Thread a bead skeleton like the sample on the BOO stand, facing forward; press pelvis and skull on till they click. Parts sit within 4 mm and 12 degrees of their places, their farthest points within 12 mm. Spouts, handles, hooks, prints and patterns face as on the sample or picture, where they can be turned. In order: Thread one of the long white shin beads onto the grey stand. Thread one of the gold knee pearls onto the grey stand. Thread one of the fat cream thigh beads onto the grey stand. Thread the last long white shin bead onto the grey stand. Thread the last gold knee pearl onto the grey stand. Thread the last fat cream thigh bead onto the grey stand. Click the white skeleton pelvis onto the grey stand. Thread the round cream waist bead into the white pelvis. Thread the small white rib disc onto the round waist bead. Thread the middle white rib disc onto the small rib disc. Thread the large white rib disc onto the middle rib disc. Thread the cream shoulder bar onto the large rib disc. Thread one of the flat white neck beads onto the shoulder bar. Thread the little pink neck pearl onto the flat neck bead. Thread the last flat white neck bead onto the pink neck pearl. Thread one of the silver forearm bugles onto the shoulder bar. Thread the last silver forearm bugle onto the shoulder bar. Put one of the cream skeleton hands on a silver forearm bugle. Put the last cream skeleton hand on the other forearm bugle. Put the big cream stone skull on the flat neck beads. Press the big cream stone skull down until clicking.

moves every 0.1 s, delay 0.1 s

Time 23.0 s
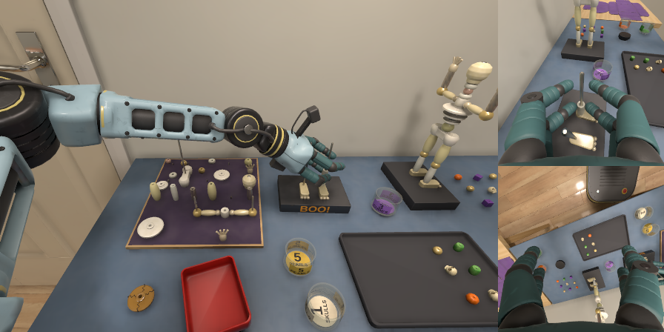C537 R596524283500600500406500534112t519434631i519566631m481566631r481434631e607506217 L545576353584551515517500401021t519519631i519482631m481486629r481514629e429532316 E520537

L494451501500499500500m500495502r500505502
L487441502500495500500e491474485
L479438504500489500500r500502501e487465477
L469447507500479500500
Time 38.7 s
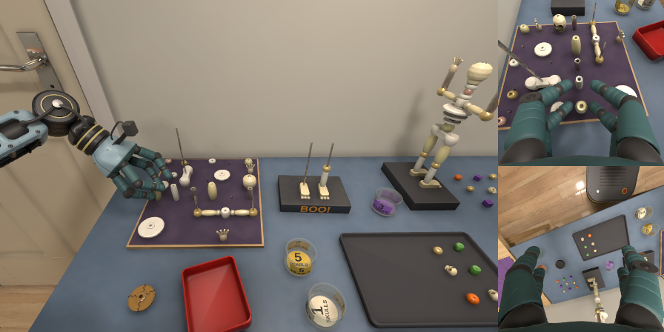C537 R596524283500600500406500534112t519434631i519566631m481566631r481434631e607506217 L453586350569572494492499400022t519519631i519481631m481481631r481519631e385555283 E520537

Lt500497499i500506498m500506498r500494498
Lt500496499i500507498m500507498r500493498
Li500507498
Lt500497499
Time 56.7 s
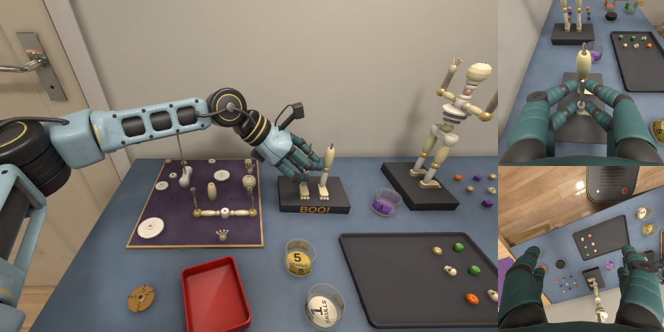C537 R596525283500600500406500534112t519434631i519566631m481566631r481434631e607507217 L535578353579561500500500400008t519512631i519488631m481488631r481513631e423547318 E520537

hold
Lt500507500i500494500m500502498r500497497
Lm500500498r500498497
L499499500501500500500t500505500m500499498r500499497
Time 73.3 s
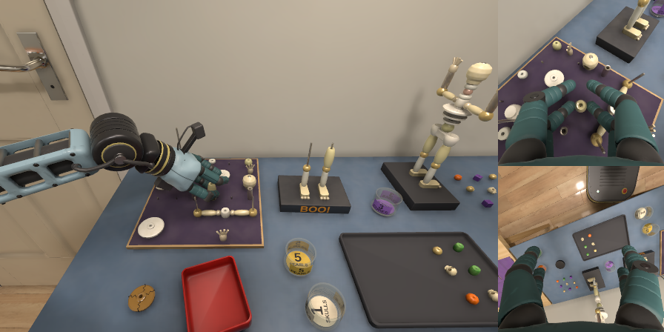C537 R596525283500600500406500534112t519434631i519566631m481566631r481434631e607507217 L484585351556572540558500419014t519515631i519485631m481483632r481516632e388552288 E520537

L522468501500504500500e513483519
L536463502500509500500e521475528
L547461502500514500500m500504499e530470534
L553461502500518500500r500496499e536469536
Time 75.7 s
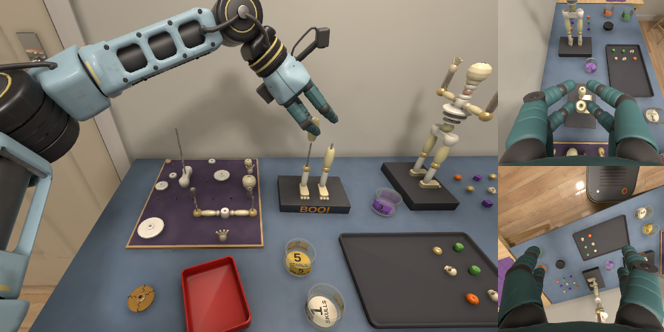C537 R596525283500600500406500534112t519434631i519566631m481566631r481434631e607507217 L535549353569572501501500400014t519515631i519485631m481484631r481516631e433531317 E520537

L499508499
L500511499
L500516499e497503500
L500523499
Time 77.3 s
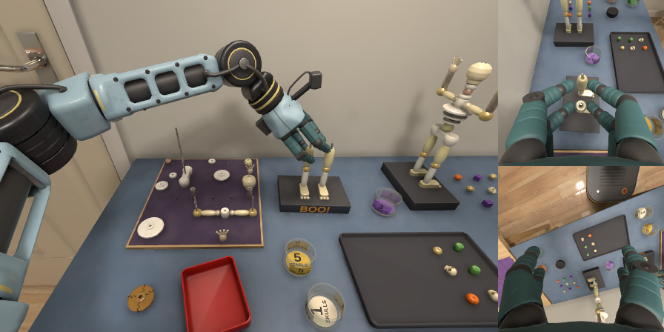C537 R596525283500600500406500534112t519434631i519566631m481566631r481434631e607507217 L535565353569572501501500400016t519516631i519484631m481484631r481516631e430536318 E520537

Lt500503500m500498499r500503499
L499497499m500497500r500503500
L497491500m500496501r500504501
L493483501t500495500i500505500m500502501r500498501
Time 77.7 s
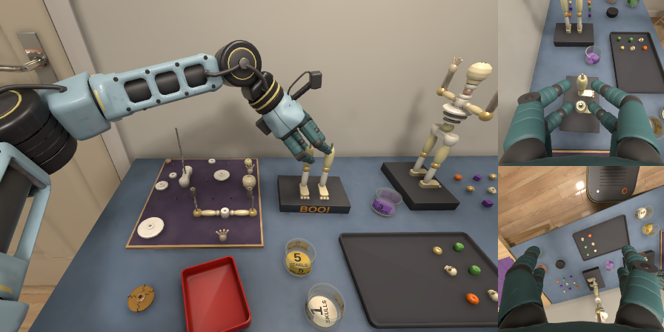C537 R596525283500600500406500534112t519434631i519566631m481566631r481434631e607507217 L535564353569572501501500400027t519522631i519478631m481481630r481519630e430536318 E520537

L480475503t500497499i500505499m500504499r500497500
L467471505t500496500i500504500m500503500r500497501
L452471507500501500500i500503499m500503499r500497499
L442474509500502500500t500496499i500505498m500505498r500495498
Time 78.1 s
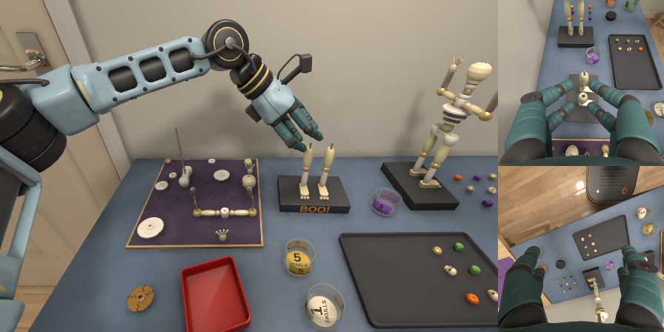C537 R596525283500600500406500534112t519434631i519566631m481566631r481434631e607507217 L530558354569572501501500400020t519518630i519482631m481483630r481517630e427535317 E520537

L436476510t500499500i500502500m500501500r500498500e468501486
L434477510499503500500t500497499i500505499m500504499r500495499e470501485
L434477510t500500501i500500501m500499501r500501501
L434478510499503500500t500501500i500498501m500498501r500503501
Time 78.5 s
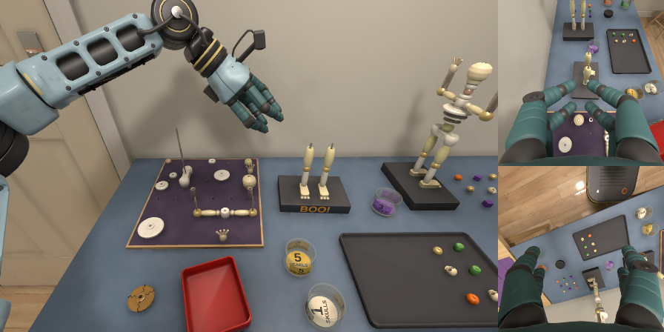C537 R596525283500600500406500534112t519434631i519566631m481566631r481434631e607507217 L512550358570572500499500400014t519516630i519486630m481486630r481514630e417536312 E520537

L433480511500503501500t500502501
L432482510500503501500
L432488510500503501500
L432495510500503500500
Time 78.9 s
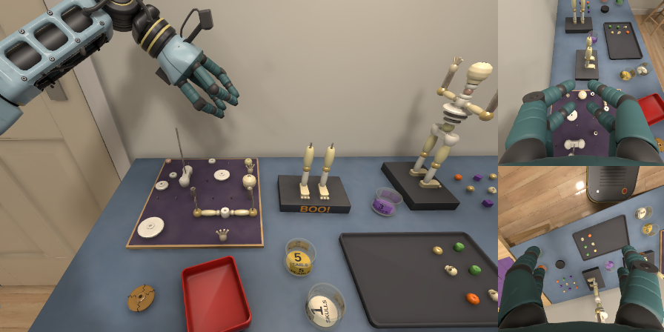C537 R596524283500600500406500534112t519434631i519566631m481566631r481434631e607507217 L491544361570572497496500400016t519517631i519484631m481484630r481516631e409537308 E520537

L434508510500503500500e484506490
L436520510500503501500
L444535509
L453547507
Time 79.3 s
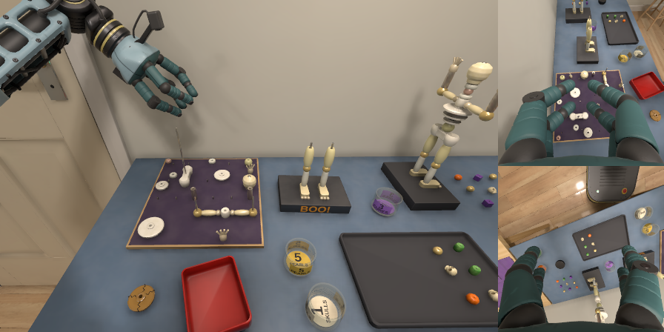C537 R596524283500600500406500534112t519434631i519566631m481566631r481434631e607507217 L470544365570571495493500400017t519517631i519484631m481484630r481516631e404539305 E520537

L464557505
L474562503
L483561502
L490556500
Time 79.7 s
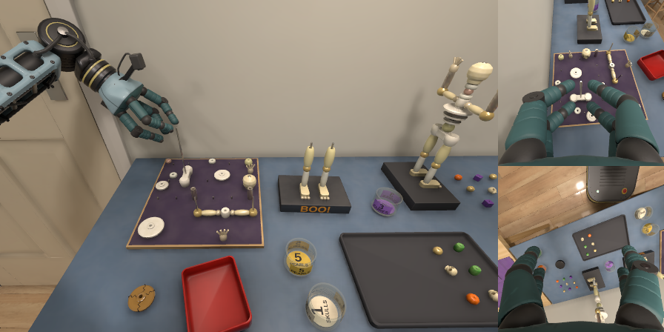C537 R596524283500600500406500534112t519434631i519566631m481566631r481434631e607507217 L457561367570572495492500400017t519517631i519484631m481484630r481516631e398546301 E520537

L494545499
L497534499
L499521499500500500500
hold
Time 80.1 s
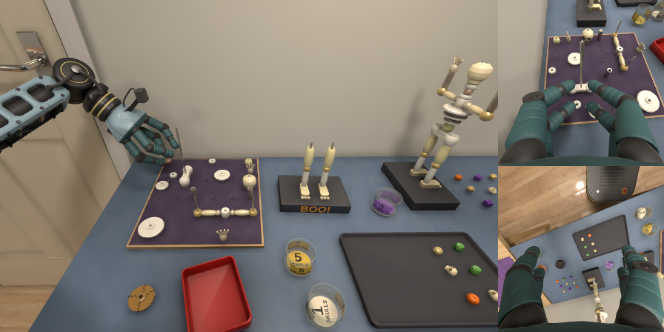C537 R596524283500600500406500534112t519434631i519566631m481566631r481434631e607507217 L454578368569572495492500400017t519517631i519484631m481484630r481517631e395550298 E520537

hold
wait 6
L501499498
hold
hold
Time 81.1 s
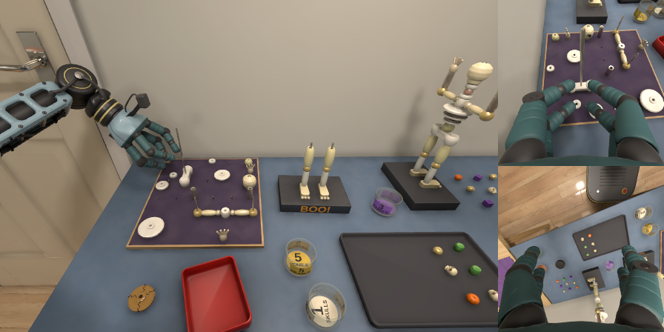C537 R596524283500600500406500534112t519434631i519566631m481566631r481434631e607507217 L454580367569572494492500400017t519517631i519484631m481484630r481517631e395551298 E520537

L500499499
hold
L501500499
L508504499
L516510498500501500500
L521512498
L522512498
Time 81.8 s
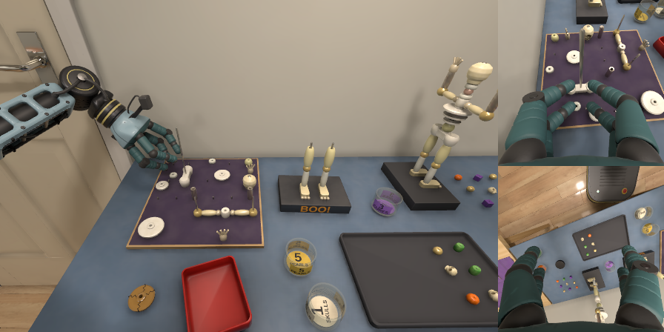C537 R596524283500600500406500534112t519434631i519566631m481566631r481434631e607507217 L456581367569572494492500400017t519517631i519484631m481484630r481517631e395551298 E520537

L520508498
L517504498
L514501498e503496502
L511500498t500495500i500504501m500504501r500496501
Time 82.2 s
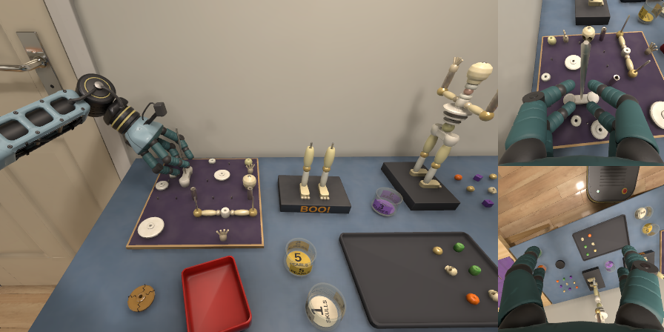C537 R596524283500600500406500534112t519434631i519566631m481566631r481434631e607507217 L463584367569572494491499400017t519517631i519484631m481484630r481517631e396552300 E520537

hold
Lt500495500i500505500r500495500
Lt500495500i500506500m500505500r500494500
Lt500495500i500506500m500506500r500494500
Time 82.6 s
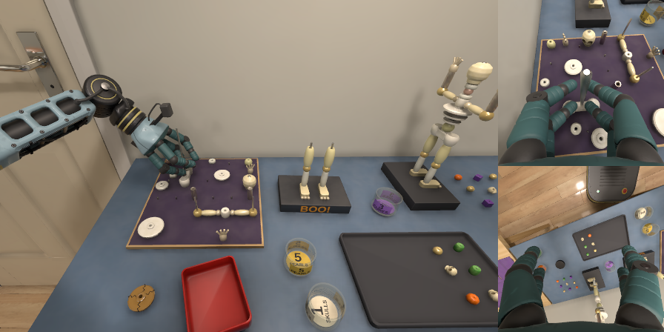C537 R596524283500600500406500534112t519434631i519566631m481566631r481434631e607507217 L465584367569572494491500400009t519512631i519487632m481487631r481513631e397551300 E520537

Lt500495500i500506500m500506500r500494500
Lt500495500i500505500m500506500r500494500
L501500499t500498499i500504498m500505498r500495498
Lt500495497i500509495m500509495r500490495
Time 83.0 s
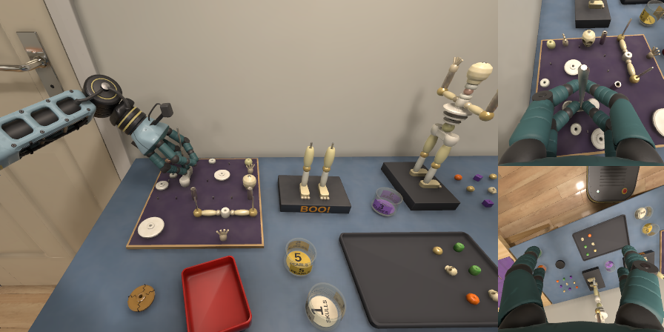C537 R596524283500600500406500534112t519434631i519566631m481566631r481434631e607507217 L465584367569572494491500400000t519507631i519493632m481491632r481509632e397551300 E520537

Lt500498498i500504497m500505497r500495497
Lr500495497
L500499499
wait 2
L500498499
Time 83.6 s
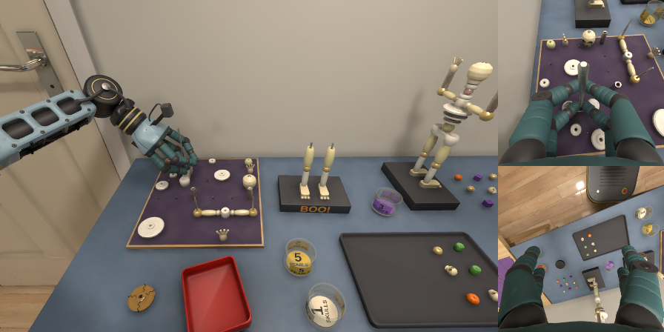C537 R596524283500600500406500534112t519434631i519566631m481566631r481434631e607507217 L466584367569572494491500400000t519507631i519494631m481492631r481508631e397551300 E520537

L500493499
L502486499
L511478502501498500500
L523473506501495500500
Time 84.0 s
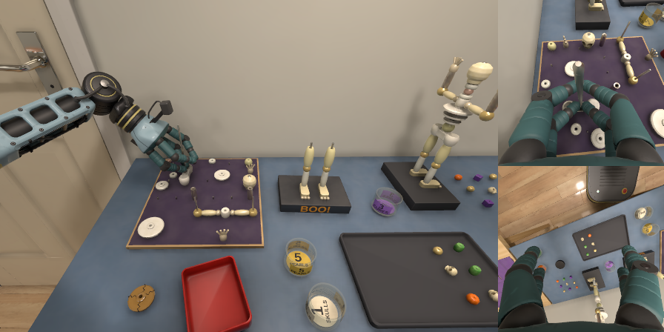C537 R596524283500600500406500534112t519434631i519566631m481566631r481434631e607507217 L466583367569572494491500400000t519507631i519494631m481492631r481508631e397550300 E520537

L537471510500489500500
L548472512500482500500
L555473511500475500500t500499499
L558473509501469500500
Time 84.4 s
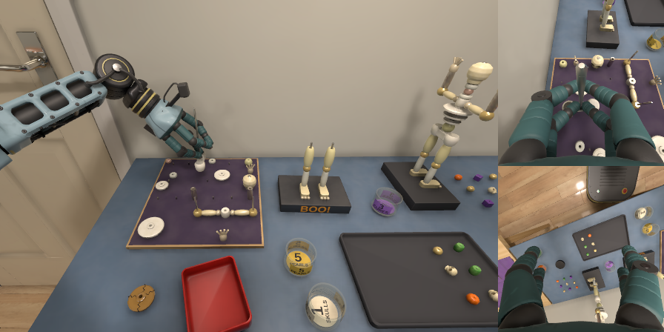C537 R596524283500600500406500534112t519434631i519566631m481566631r481434631e607506217 L477574370569572503504500400000t519507630i519494631m481492631r481508631e400548303 E520537

L559472504501465499500
L558472501501462499500e518474509
L557473497501460499500
L555473494501460499500
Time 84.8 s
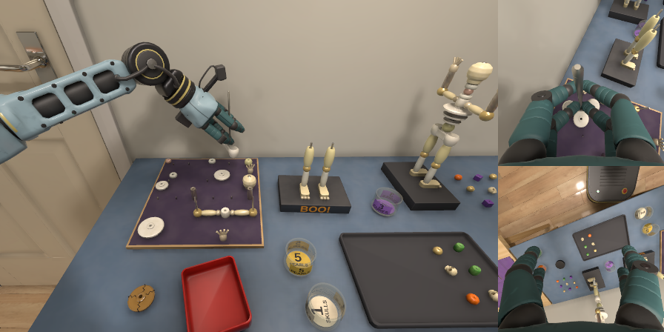C537 R596524283500600500406500534112t519434631i519566631m481566631r481434631e607506217 L495566373562573528541500409000t519507630i519494630m481492631r481508631e405543306 E520537

L554474490502459499500
L553474486502459499500
L553474482502460499500
L553473479502461499500
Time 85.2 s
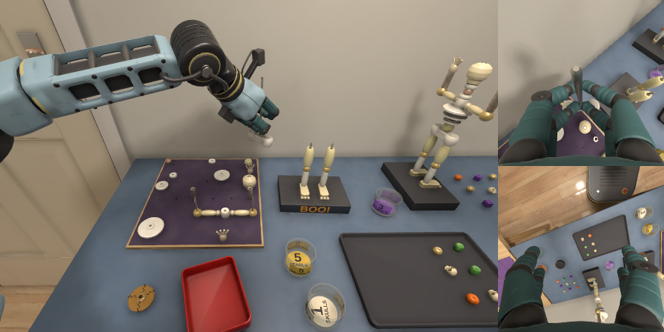C537 R596525283500600500406500534112t519434631i519566631m481566631r481434631e607507217 L512558371544573552576500435000t519507630i519494630m481492631r481508631e416531310 E520537

L552473475501464499500
L550473471501467499500
L546476469501472499500e572470488
L541480470501478499500
